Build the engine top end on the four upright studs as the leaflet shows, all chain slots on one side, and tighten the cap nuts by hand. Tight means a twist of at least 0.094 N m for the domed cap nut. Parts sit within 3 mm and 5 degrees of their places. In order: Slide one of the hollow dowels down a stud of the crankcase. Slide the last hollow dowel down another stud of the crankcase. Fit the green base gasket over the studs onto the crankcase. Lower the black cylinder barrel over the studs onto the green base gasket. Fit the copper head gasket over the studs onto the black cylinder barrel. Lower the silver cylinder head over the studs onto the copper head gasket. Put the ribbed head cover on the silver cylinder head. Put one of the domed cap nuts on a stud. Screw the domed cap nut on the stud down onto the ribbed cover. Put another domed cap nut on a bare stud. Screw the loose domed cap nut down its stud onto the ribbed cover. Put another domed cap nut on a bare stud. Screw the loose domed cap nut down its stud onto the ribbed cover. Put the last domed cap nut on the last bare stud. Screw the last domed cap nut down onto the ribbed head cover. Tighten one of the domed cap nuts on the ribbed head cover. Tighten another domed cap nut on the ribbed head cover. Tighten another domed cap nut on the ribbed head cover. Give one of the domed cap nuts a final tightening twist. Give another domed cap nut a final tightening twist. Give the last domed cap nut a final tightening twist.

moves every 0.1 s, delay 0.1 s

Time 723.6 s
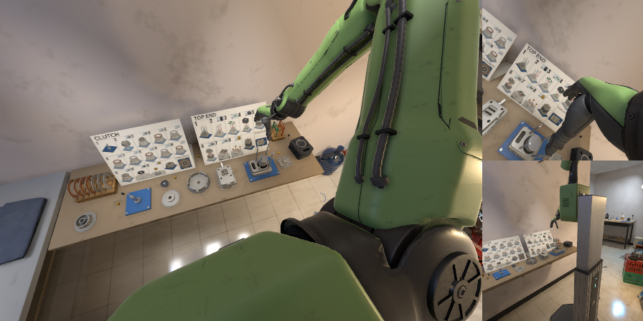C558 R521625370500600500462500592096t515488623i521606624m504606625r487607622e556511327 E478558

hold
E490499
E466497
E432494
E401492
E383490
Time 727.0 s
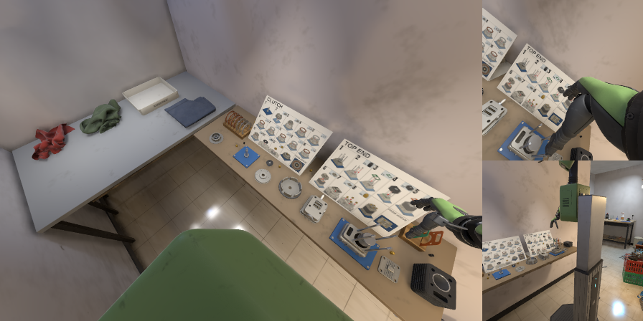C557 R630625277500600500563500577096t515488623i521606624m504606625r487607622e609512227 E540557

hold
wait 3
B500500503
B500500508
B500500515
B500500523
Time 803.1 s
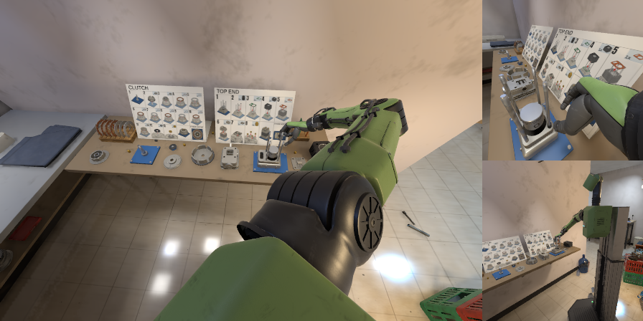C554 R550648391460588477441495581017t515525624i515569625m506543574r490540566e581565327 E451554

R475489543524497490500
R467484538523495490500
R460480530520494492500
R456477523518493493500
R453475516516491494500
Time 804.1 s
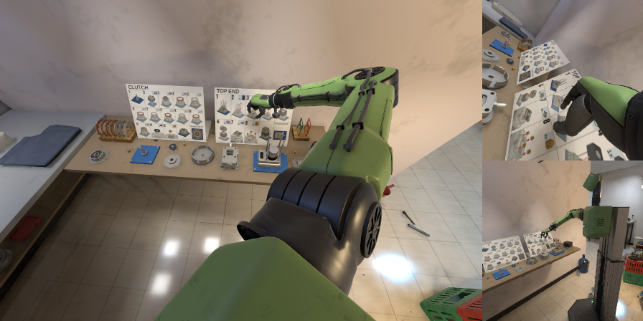C554 R511626414482594529419469550018t515524624i515569625m506543574r490540566e572551336 E451554

hold
hold
hold
hold
hold
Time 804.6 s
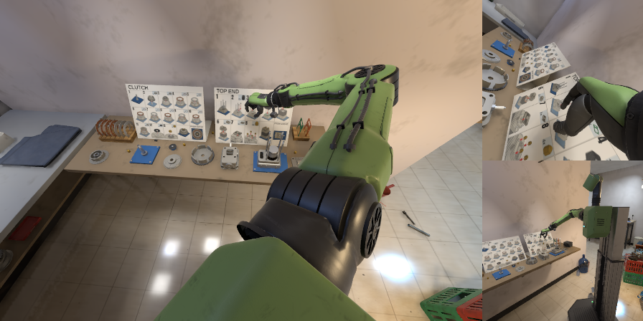C554 R511626414481594529419468550018t515524624i515569625m506543574r490540566e572551336 E451554

R500500499
hold
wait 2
B501500503
B505500510
B511500522
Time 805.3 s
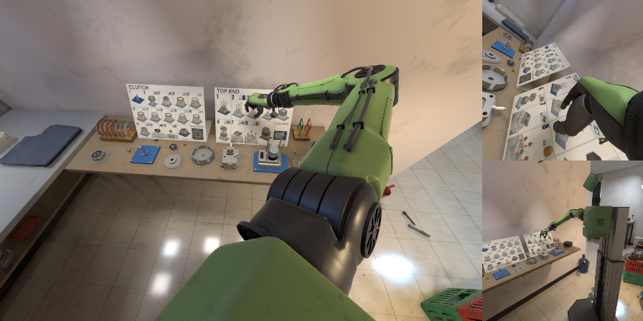C554 R511626414481594529419468550018t515524624i515569625m506543574r490540566e572551336 E451554

B518501534
R496501501 B523501545
B528501553
B532502560
R499499499 B536502569
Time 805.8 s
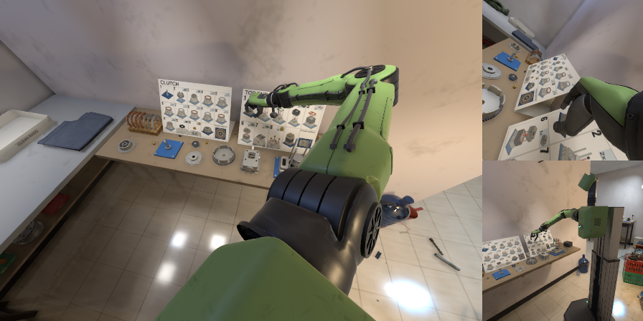C554 R510626413481594529420468550018t515524624i515569625m506543574r490540566e572551336 E451554

B539503574
R497500500 B541503577
B542503579
B542503579
B541503578
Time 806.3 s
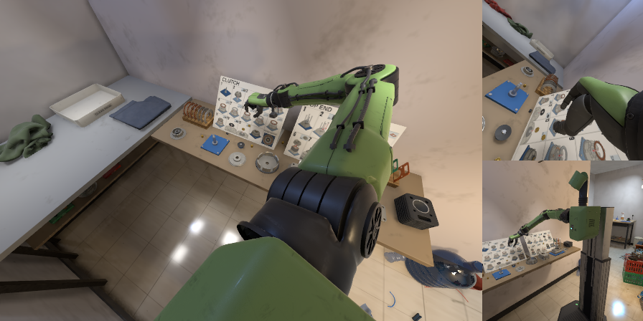C554 R510626413481594529419468550018t515524624i515569625m506543574r490540566e572551336 E451554

B539503575
B537503570
B533502563
B529502554
B524502546
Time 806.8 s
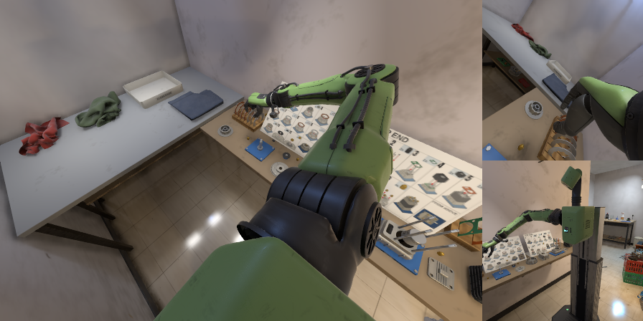C554 R511626413482594529419469550018t515524624i515569625m506543574r490540566e573551335 E451554

R502499498 B520501536
R502499499 B514501525
B507501514
R503499499
hold
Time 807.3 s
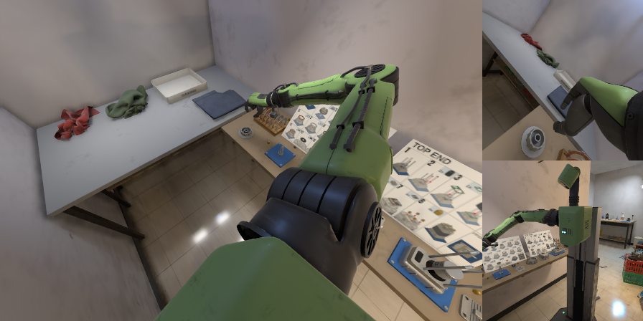C554 R511626413482594529419469550018t515524624i515569625m506543574r490540566e573551336 E451554

hold
hold
hold
R518518501502504495500 B500500500
R537535501504509490500
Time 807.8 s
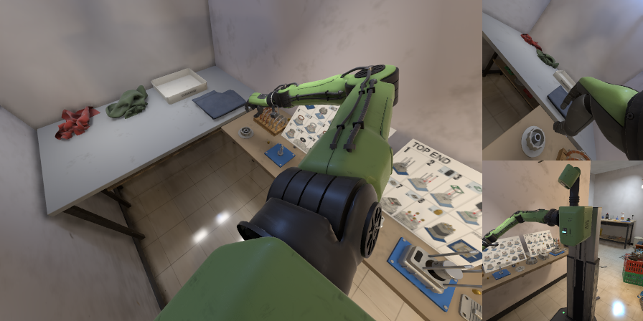C554 R514629414484594531420470551018t515524624i515569625m506543574r490540566e573552335 E451554

R547542499505511487500
R548540497504511486500
R548538494503511485500
R549536490503510485500
R549533487502509485500
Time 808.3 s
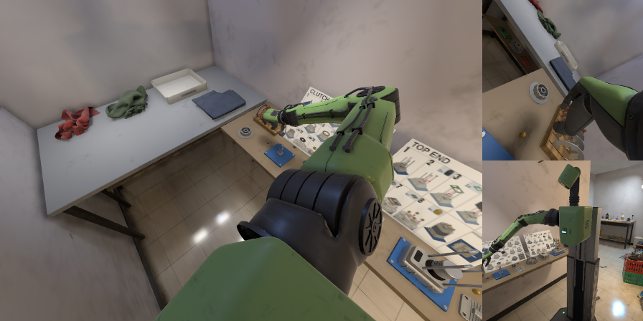C554 R540650412515591538425485565018t515524624i515569625m506543574r490540566e579562330 E451554

R550531484501509485500
R547526483500508485500
R541522483500507486500
R532516486500505489500
R524511488500504492500
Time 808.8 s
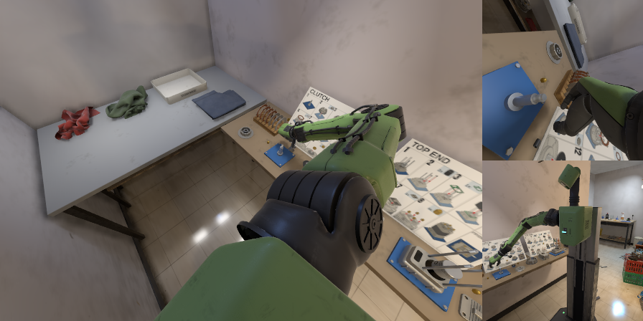C554 R564663404541584535433502574018t515524624i515569625m506543574r490540566e583569324 E451554

R517507491499503494500
R511505494
R505502497500501498500
R502501498
R501500499
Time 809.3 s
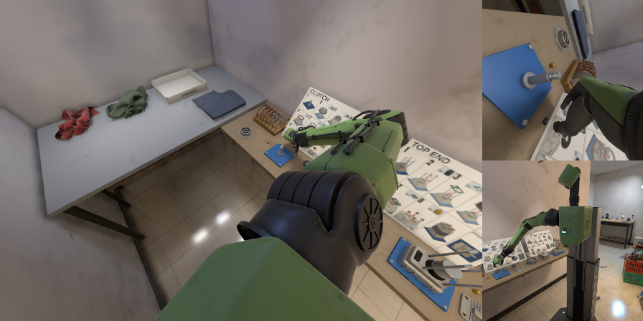C554 R570666401548581533436507577018t515524624i515569625m506543574r490540566e584570322 E451554

hold
hold
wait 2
R504508499503507502500
R507516500506514503500
R506519500505513503500
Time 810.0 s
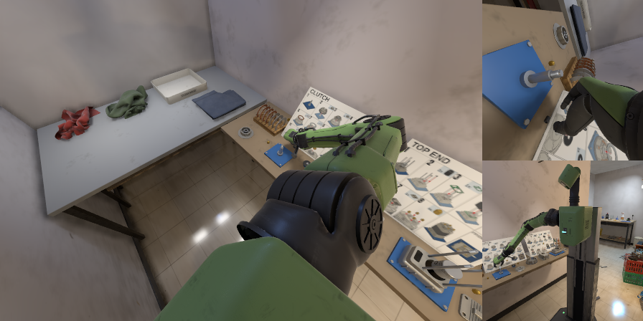C554 R572669401549581531444502583018t515524624i515569625m506543574r490540566e585577318 E451554

R503516501502507502500
R503512502501503501500
R503508502
R503506502
R503506501
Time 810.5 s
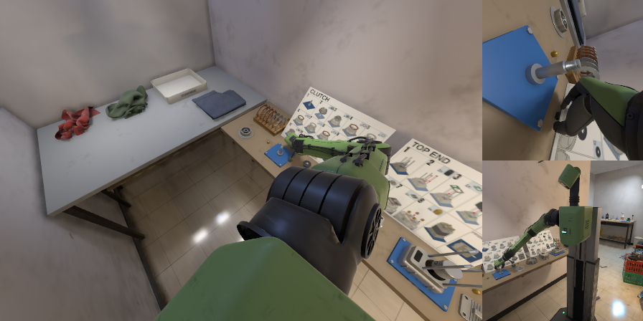C554 R574675401550582529450500586018t515524624i515569625m506543574r490540566e583588314 E451554

R502504501
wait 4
Rt500501500
R500500501
hold
hold
hold
Rt501500500
hold
R500501501
hold
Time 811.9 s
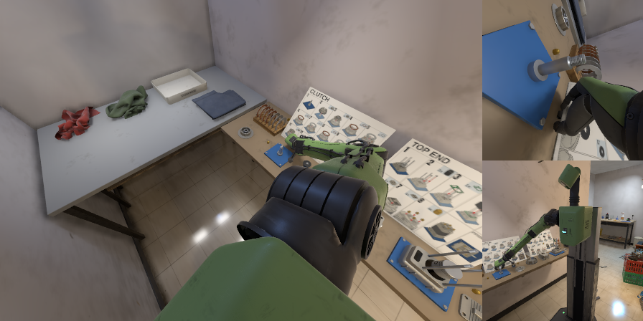C554 R575676402550582530450499586017t515524624i515569625m506543574r490540566e582590313 E451554

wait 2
Rt501504500i500497500
Rt501505500i500496500
hold
Rt501505500i500496500
Rt501505500i500496500
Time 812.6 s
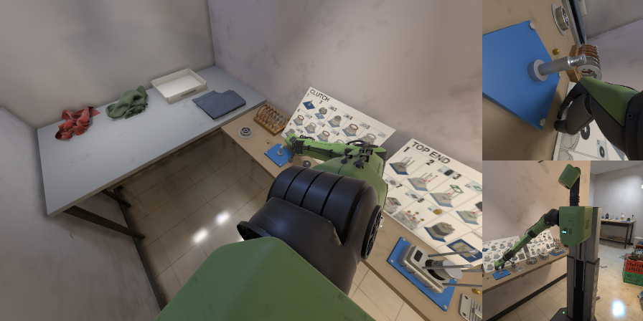C554 R575676402550582530450499586013t514528624i515567625m506543574r490540566e582590314 E451554

Ri500495500
Rt501505500i500495500
Rt501505500i501495500
Rt501505500i501494500
Rt501505500i501493500
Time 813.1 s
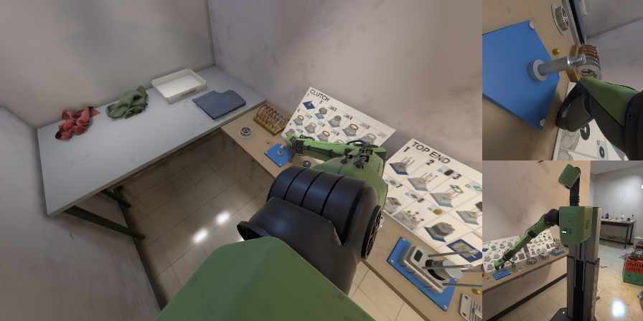C554 R575676402550582530450499586004t515534625i515562626m506543574r490540566e582590314 E451554

Rt500501499i500497499
Rt501506498i501493497m500500499r500500499
Rt501508497i502492497m500500497r500500497
hold
Ri501493498m500500497r500500497
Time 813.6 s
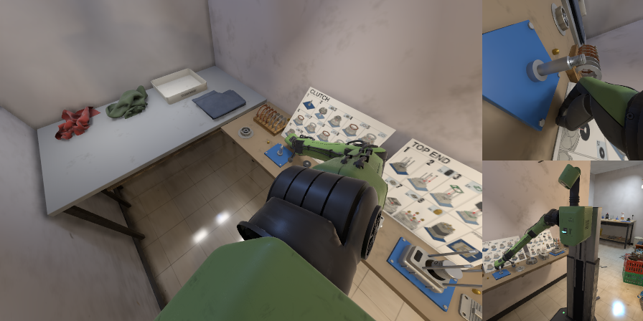C554 R575676402550582530450499586000t515536624i516559625m507543572r490540564e582590314 E451554

Rm500500497r500500497
Rm500500497r500500497
R500500499
R499496499m500500497r500501497
R497492498t500505499i501494498
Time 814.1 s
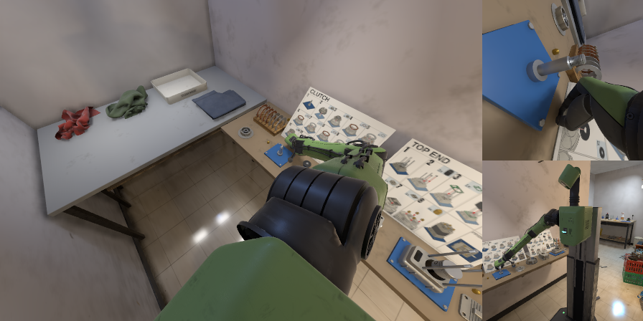C554 R575676402550582530450499586000t515536624i516559625m507543568r490540560e582589314 E451554

R496490497500501500500t500503499i500496499m500501498r500501499
R495488496m500501500
R494485496t501504499m500500501r500500501
R493483497m500500502r500500501
R495488497499500500500
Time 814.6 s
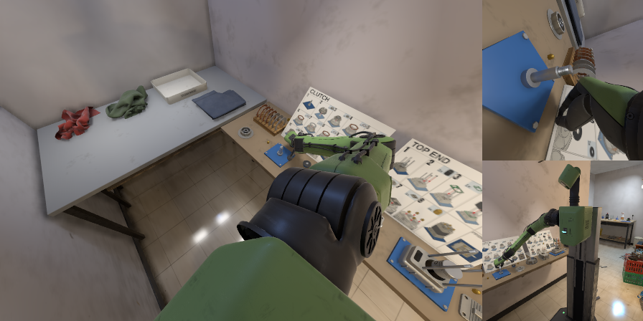C554 R572670401550582529450499587001t515536624i516559626m507544567r490541559e584579317 E451554

hold
hold
hold
R500499500
R500493500e500494500
R499486500e500487499
